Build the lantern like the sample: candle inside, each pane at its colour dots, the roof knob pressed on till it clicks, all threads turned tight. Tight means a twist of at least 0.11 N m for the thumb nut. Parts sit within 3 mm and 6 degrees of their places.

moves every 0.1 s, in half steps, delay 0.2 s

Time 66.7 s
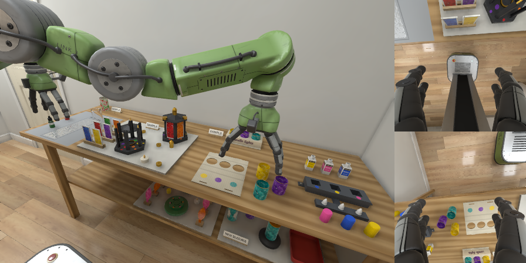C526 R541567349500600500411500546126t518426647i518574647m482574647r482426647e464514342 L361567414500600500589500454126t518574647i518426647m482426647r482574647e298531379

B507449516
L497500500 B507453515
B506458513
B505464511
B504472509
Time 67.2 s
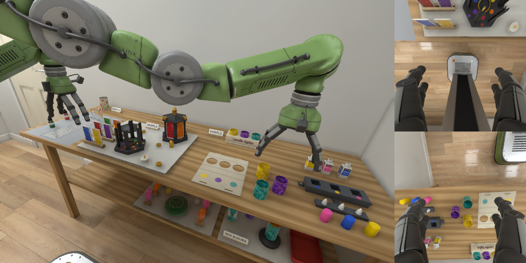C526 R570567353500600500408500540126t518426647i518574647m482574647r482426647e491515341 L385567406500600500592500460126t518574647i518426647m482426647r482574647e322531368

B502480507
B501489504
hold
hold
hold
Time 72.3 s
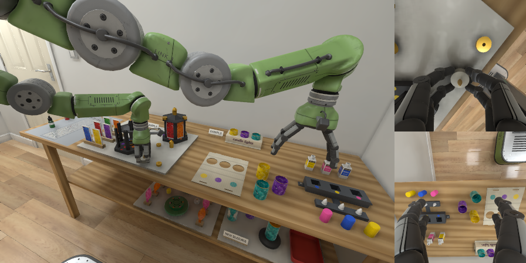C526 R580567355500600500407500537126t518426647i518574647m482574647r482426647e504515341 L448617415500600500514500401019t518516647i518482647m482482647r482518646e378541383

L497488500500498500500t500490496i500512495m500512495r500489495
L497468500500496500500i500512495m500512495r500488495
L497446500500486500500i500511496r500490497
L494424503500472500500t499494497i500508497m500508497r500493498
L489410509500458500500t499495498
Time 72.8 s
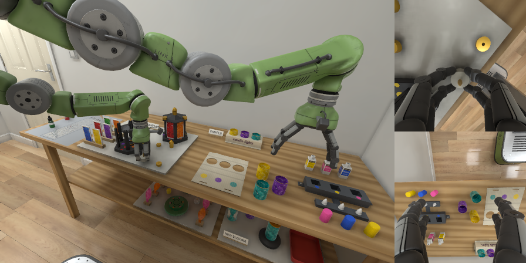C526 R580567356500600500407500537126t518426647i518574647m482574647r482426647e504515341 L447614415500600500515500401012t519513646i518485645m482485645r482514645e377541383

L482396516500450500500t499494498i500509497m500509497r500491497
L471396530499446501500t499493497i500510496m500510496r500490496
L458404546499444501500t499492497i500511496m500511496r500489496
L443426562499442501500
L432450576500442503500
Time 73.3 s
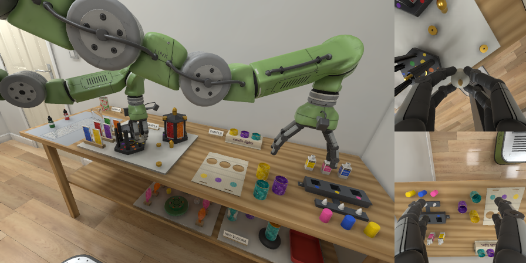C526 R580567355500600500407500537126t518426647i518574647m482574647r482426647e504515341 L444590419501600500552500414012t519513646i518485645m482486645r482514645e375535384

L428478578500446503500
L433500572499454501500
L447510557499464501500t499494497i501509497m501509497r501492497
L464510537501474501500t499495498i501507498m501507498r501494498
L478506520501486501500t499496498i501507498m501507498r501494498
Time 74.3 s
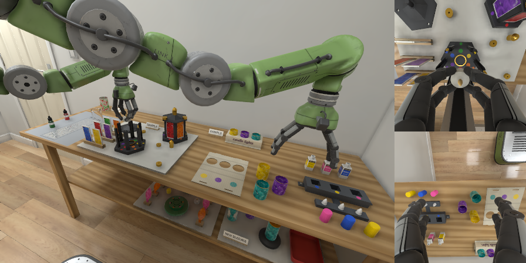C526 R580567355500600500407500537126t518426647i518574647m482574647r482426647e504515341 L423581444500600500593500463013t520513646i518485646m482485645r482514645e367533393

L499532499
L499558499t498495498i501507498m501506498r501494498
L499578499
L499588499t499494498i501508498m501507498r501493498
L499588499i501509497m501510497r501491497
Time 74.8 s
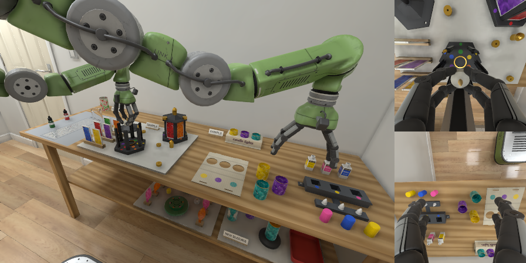C526 R580567355500600500407500537126t518426647i518574647m482574647r482426647e504515341 L423588444499600500593500462012t519513646i518485645m482485645r482514646e367536392

L496574499t499492497i501511496m501511496r501490496
L496550499i501511496m501512496r501489496
L497532497i501511496m501511496r501489496
L497522497i501511496m501511496r501490496
L497514497t499496499i501506498m501506498r501495498
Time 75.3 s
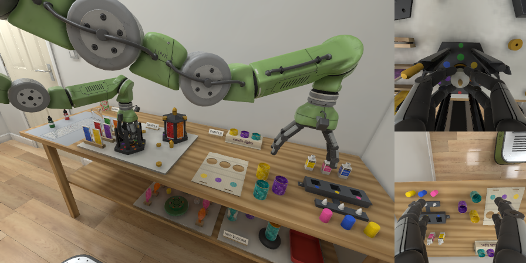C526 R580567356500600500407500537126t518426647i518574647m482574647r482426647e504515341 L423608444499600499593501462012t519513646i518486645m482486646r482514646e366544392

L497506500t500499500i500500501m500500499r500500501
Lt500501500i500499500m500499500r500501500
Lt500502500i500499500m500499500r500501500
Lt500502500i500498500m500499500r500502500
Lt500503500i500497500m500498500r500503500
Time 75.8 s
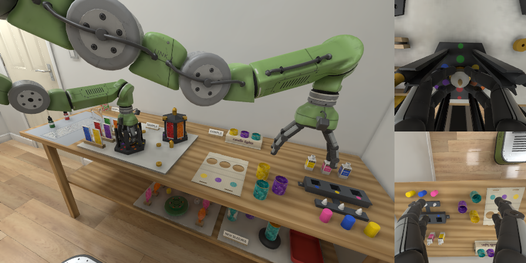C526 R580567355500600500407500537126t518426647i518574647m482574647r482426647e504515341 L423612444500600500593500462014t519514646i518484646m482483646r482516646e366545392

L497502497t499509500i500492500m500493500r500508500
Lt499510500i500490500m500491500r500509500
Lt499506501i500490501m500491501r500509501
L497494500i500496501m500496501r500503501
L497474500t500499500i500501500m500501500r500499500
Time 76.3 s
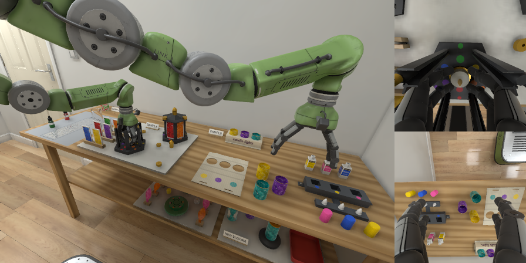C526 R580567355500600500407500537126t518426647i518574647m482574647r482426647e504515341 L423612444500600500593500462029t519523646i518478646m482478646r482522646e366545392

L499456499m500502500r500498500
L499444499i500502500m500502500
L499440499
L499440499
L496440499500496500500
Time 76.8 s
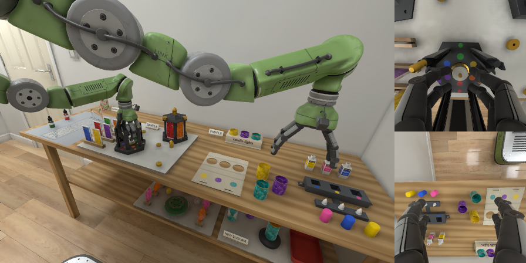C526 R580567355500600500407500537126t518426647i518574647m482574647r482426647e504515341 L423604444500600500593500462033t518524646i518475646m482475646r482524646e366543392

L494438500497490500500
L486440503493478502500t500497500i500503500m500504500r500496500
L468440508487458504500t500496500i500505500m500505500r500495500
L445444514482438505500t500496500m500505500
L420462520477426500500t500496500i500505500m500504500r500496500
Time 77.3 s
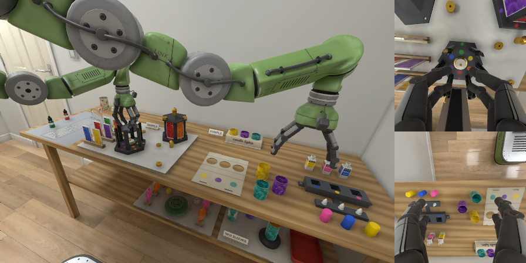C526 R580567355500600500407500537126t518426647i518574647m482574647r482426647e504515341 L422588445500600498596499471031t518523646i518476646m482477646r482523646e366537393

Re503496500 L400484523477420498500t500497499i500504499m500504499r500496499e449486515
L390502524477418495500t500500501i500500501m500501500r500500501e441494507
L390512524477418492500t500499500i500502500m500502500r500498500e438510501
L393520524480418489500t500495499i500507498m500507498r500493498e439524494
Re501498501 L399524522483422486500t500499500i500501500m500500501r500499500e443538487
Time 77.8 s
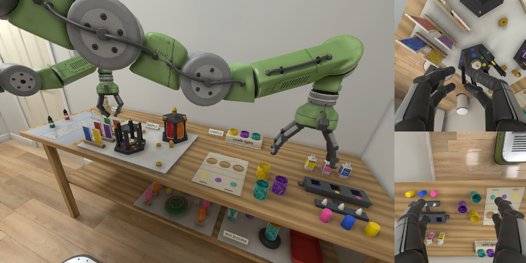C526 R580567356500600500407500537126t518426647i518574647m482574647r482426647e504515341 L400580450509598481592499538020t518518646i518482646m482483646r482518646e355532396

L411524517487432487500m500498501
L427522513491444489500
L448516508494462492500
L468510505497478494500
L486504503500490497500
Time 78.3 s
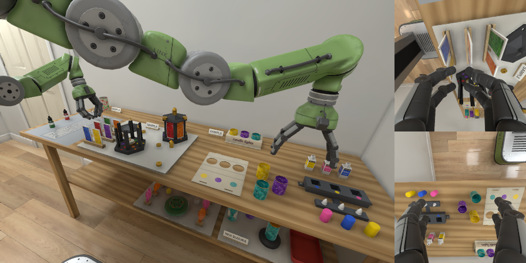C526 R579567355500600500407500537126t518426647i518574647m482574647r482426647e504515341 L376586456535592481547500588017t518517647i518484647m482484647r482516647e341542392

hold
hold
hold
L505502518
L510510535
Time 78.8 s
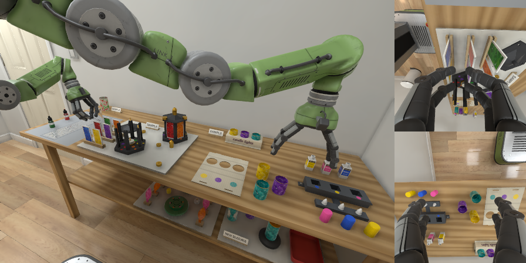C526 R580567355500600500407500537126t518426647i518574647m482574647r482426647e504515341 L372587457540591484537500593018t518517647i518483647m482483647r482517647e339544391

L510520532
L506528523t500497500i500503500m500503500r500497500
L502530510t500495500i500505500m500505500r500495500
L500528500t500495500i500505500m500505500r500495500
L497516497t500495500i500505500m500506500r500495500
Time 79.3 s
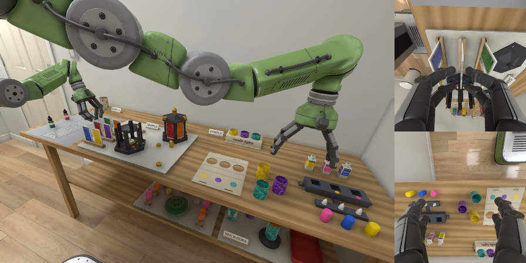C526 R579567356500600500407500537126t518426647i518574647m482574647r482426647e504515341 L375590463539590484538500593018t518517647i518483647m482483647r482517647e340544397

Lt500495500i500505500m500506500r500495500
Lt500495500i500505500m500506500r500495500
Lt500495500i500505500m500506500r500495500
Lt500496498i500507497m500506497r500494497
Lt500488494i500519490m500517491r500483491
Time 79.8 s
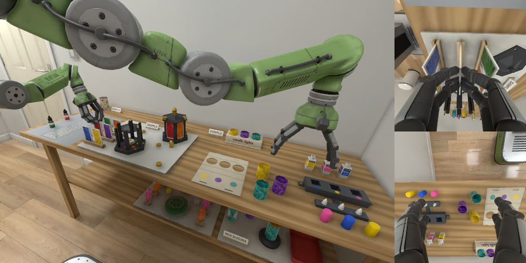C526 R579567355500600500407500537126t518426647i518574647m482574647r482426647e504515341 L375595464539591484538500593002t518509647i518491647m482492647r482509647e340545397

Lt500481489i500529482m500527483r500473483
Lt500479487i500531480m500529481r500471481
Lt500478488m500529481r500471482
Lt500479488i500531481
L499488499
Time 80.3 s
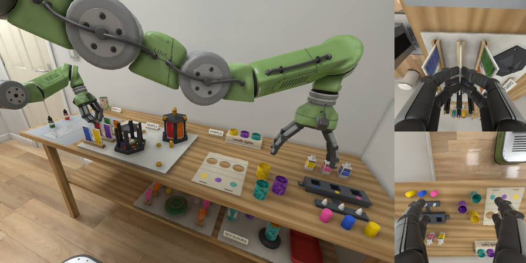C526 R579567355500600500407500537126t518426647i518574647m482574647r482426647e504515341 L375595464539591484538500593000t518506646i518493646m482496646r482505645e340545397

L499468499
L503448503
L514430511
L533418512
L551410508
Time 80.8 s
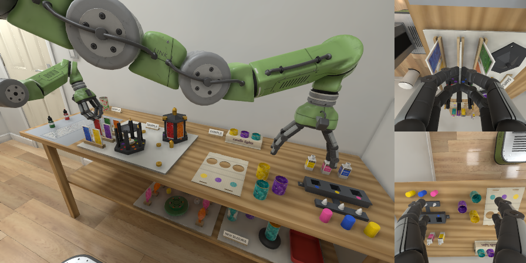C526 R579567355500600500407500537126t518426647i518574647m482574647r482426647e504515341 L376589464539591484537500593000t518506646i518493646m482496646r482505645e340543398

L566412495
L579420476
L587436459
L588450446
L587464433
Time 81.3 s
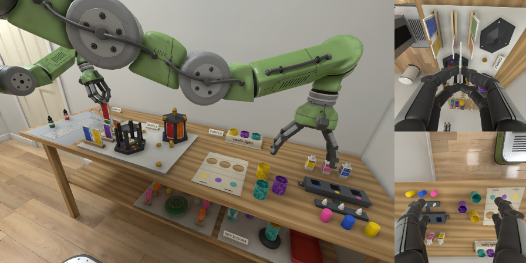C526 R579567356500600500407500537126t518426647i518574647m482574647r482426647e504515341 L391566464539591485538500593000t518506646i518493646m482496646r482505645e347534403

L582478426
L571490418499500499500
L551502413
L527510420
L506510442
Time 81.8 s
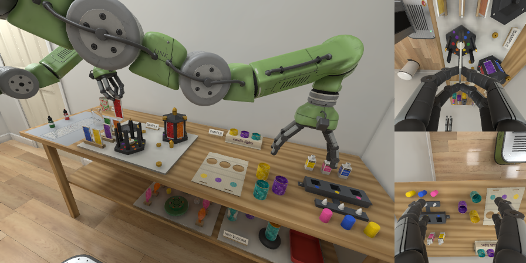C526 R580567355500600500407500537126t518426647i518574647m482574647r482426647e504515341 L415558445539591485537500593000t518506646i518493646m482496646r482505645e355535395

L495508468
L496504487
hold
L497498500
hold
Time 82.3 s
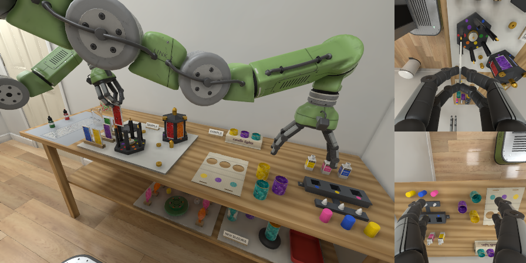C526 R579567355500600500407500537126t518426647i518574647m482574647r482426647e504515341 L418560432539591485537500593000t518506646i518493646m482496646r482505645e353540387

hold
hold
hold
L496498499
hold
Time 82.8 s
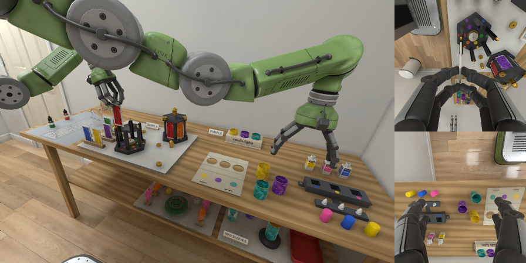C526 R580567355500600500407500537126t518426647i518574647m482574647r482426647e504515341 L418560432539591484537500593000t518506646i518493646m482496646r482505645e353540387

hold
L496512499499500499500
L496524499
L496528499500500497500
L496528499
L499536499
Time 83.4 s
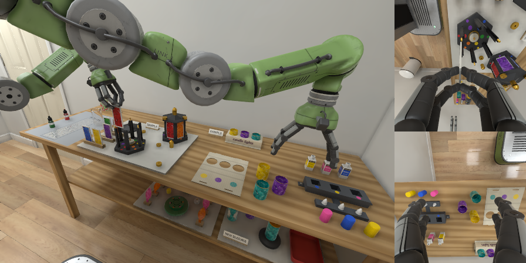C526 R580567355500600500407500537126t518426647i518574647m482574647r482426647e504515341 L418563432540590483537501593000t518506646i518493646m482496646r482505645e353542387

L499546499
L497560500
L497570500
L497570500
L497562500
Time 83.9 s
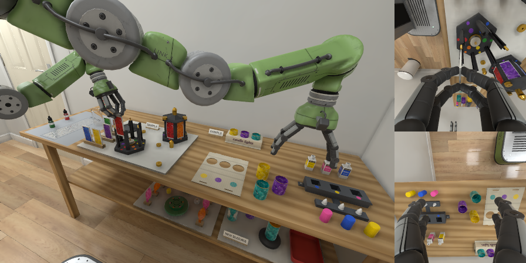C526 R580567355500600500407500537126t518426647i518574647m482574647r482426647e504515341 L418575432540590483538500593000t518506646i518493646m482496646r482505645e351548385

L497544500
L497526500t500484492i500524487m500523487r500478488
L496512499t500494497i500509496m500508496r500492496
L497504497t500501500i500499500m500499500r500501500
Lt500501500i500499500m500499500
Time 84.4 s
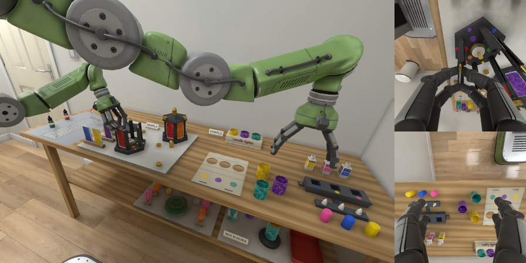C526 R580567355500600500407500537126t518426647i518574647m482574647r482426647e504515341 L418589432540590483538500593000t518506646i518493646m482496646r482505645e349553382

Lt500501500i500499500m500499500r500501500
L497500500t500502500i500498500m500498500r500502500
Lt500506500i500495500m500494500r500505500
Lt500506500i500495500m500493500r500506500
Lt500504500
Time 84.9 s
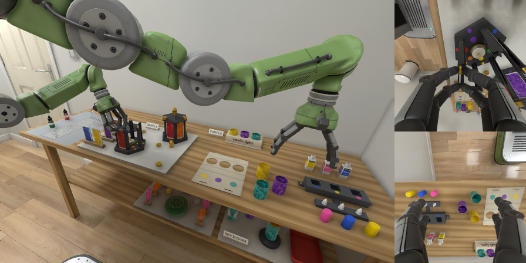C526 R579567355500600500407500537126t518426647i518574647m482574647r482426647e504515341 L418590432541590484537500593005t518510646i518489647m482492646r482509646e349553382

hold
L497488497m500498500r500502501
L497470497
L492454503t500502500i500498500m500497500r500503500
L482442507r500502500
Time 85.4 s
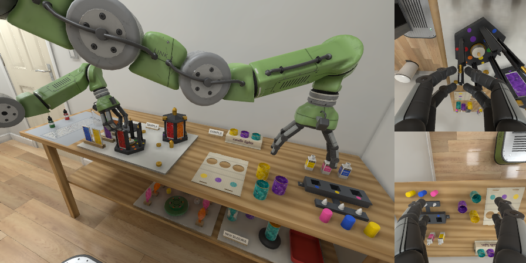C526 R580567355500600500407500537126t518426647i518574647m482574647r482426647e504515341 L418589432541590484537500593014t518515647i518485647m482486646r482514646e349553382

L464446518
L441466529500500503500
L424492538
L413516544
L413532544
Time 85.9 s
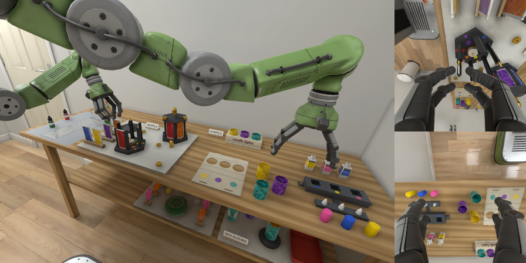C526 R580567355500600500407500537126t518426647i518574647m482574647r482426647e504515341 L409577437540590484537500593018t518517647i518483647m482483646r482516647e348549385

L421538541
L437536531
L458526521
L476514510
L489504503
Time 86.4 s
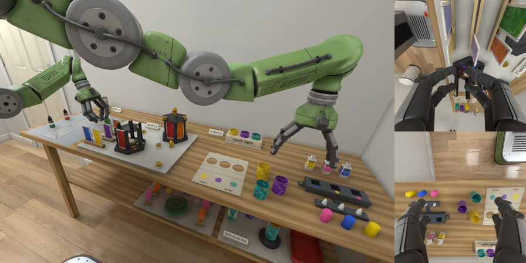C526 R579567356500600500407500537126t518426647i518574647m482574647r482426647e504515341 L389586448540590484537500593018t518517647i518483647m482483646r482516647e343549387

L494500500501500501500
hold
hold
L490504479
L484510462
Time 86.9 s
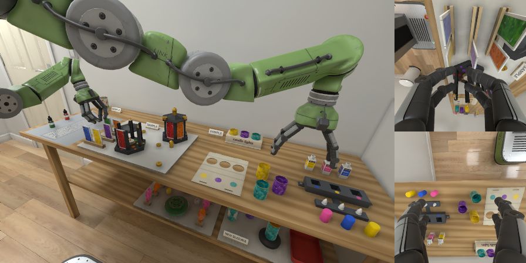C526 R580567355500600500407500537126t518426647i518574647m482574647r482426647e504515341 L387587449539591484537500593018t518517647i518483647m482483646r482516647e342549387

L484520465500498500500
L488528478t500497500i500503500m500502500r500497500
L494532489t500495500i500506500m500504500r500495500
L497528497t500495500m500504500r500495500
L497516500t500495500i500506500m500504500r500495500
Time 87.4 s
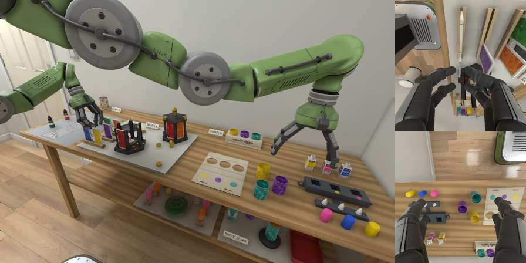C526 R579567355500600500407500537126t518426647i518574647m482574647r482426647e504515341 L384591443539591485537500593017t518516647i518484647m482483646r482516647e340552380

L499506499t500495500i500506500m500504500r500495500
Lt500495500i500506500m500504500r500495500
L497498497t500497500i500503499m500504500r500495500
Lt500501500i500501499m500505500r500496500
Lm500505500
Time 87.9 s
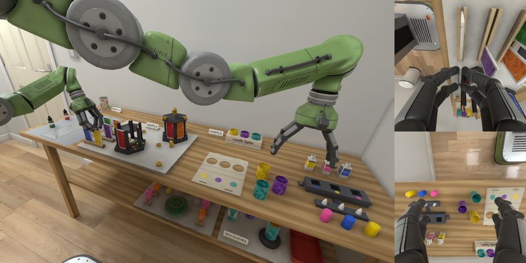C526 R579567356500600500407500537126t518426647i518574647m482574647r482426647e504515341 L384595442539591484537500593001t518509647i518491648m482490646r482508647e340553379

Lt500498499i500503499m500501500
Lt500488495i500514494m500512494r500487493
Lt500481490i500525486m500523486r500475485
Lt500477487i500532480m500530481r500469479
L499488499i500532480
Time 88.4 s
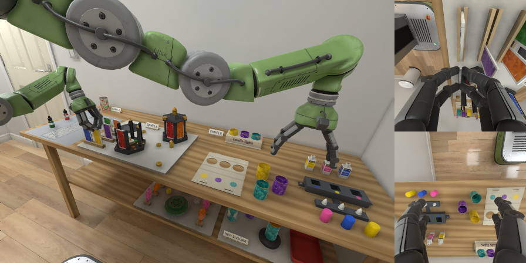C526 R579567356500600500407500537126t518426647i518574647m482574647r482426647e504515341 L384595442539591484537500593000t518507646i518492647m482493646r482505646e340553379

L499468499m500528482r500471481
L499452499500490500500
L499444499500472500500
L503432497500452500500
L511418497500436500500
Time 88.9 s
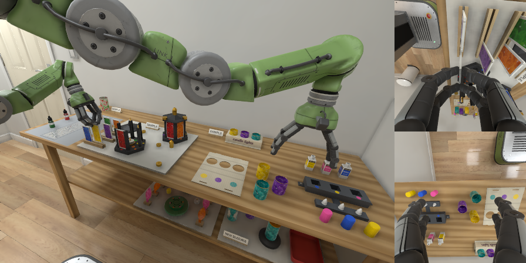C526 R579567356500600500407500537126t518426647i518574647m482574647r482426647e504515341 L385588443540591487531500595000t518506646i518493646m482494645r482504646e340552379

L524410498500424500500
L540410499499418499500
L558422500499416499500
L575436503499414499500
L588452504499414499500
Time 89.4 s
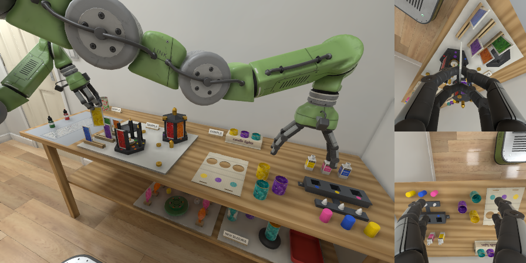C526 R579567355500600500407500537126t518426647i518574647m482574647r482426647e504515341 L392565443539591515465500594000t518506646i518493646m482494645r482504646e340552375

L598470505500414500500
L601488505501414499500
L602500507501416499500
L593508507501422499500
L582514504500430497500
